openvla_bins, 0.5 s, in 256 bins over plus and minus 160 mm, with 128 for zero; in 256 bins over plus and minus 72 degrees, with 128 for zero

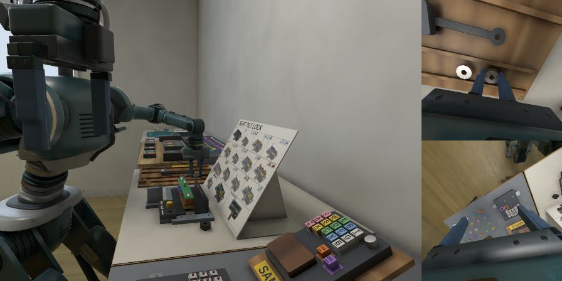R -158 -11 305, -1 99 15, 9 -14 99, 110. L -63 147 1121, 0 99 16, 98 -3 21, 27. Base. Camera 332, 1 -99 -15

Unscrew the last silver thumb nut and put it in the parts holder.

128 128 128 128 128 128 255 128 127 128 128 128 128 90 128 128 128
